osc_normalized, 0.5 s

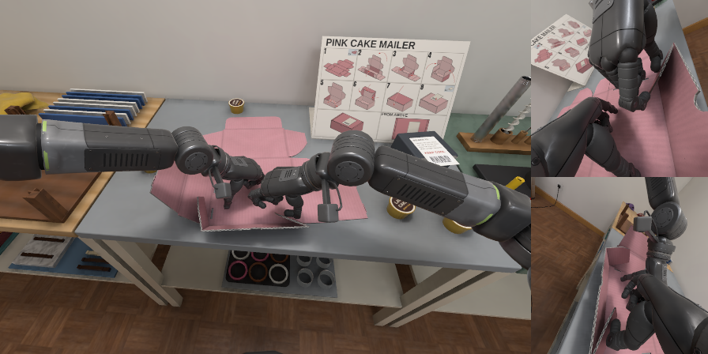R 454 -44 813, 3 7 -100, 34 94 7, 25, tips 17 19 106, 16 75 108, 7 43 75, -10 40 66, -21 39 59. L 535 15 772, 1 -2 -100, -46 89 -2, 75, tips 15 16 121, 15 -103 124, 6 -44 74, -9 -40 66, -21 -39 59. Base. Head -3 39. Camera 154 -5 1265, 67 -4 -74, -5 -100 1

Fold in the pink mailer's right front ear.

[-0.011, 0.005, 0.000, -0.001, -0.005, 0.020, 0.48, -0.007, -0.001, 0.001, 0.000, 0.000, 0.000, 0.000, 0.000, 0.000, 0.000, 0.000, 0.000, 0.000, 0.000, 0.000, 0.000, 0.000, 0.000, 0.000, 0.000, 0.000, -0.25, 0.000, 0.000, 0.000, -0.007, 0.003, -0.001, 0.000, 0.000, 0.000, 0.000, 0.000, 0.000, 0.000, 0.000, 0.000, 0.000, 0.000, 0.000, 0.000, 0.000]
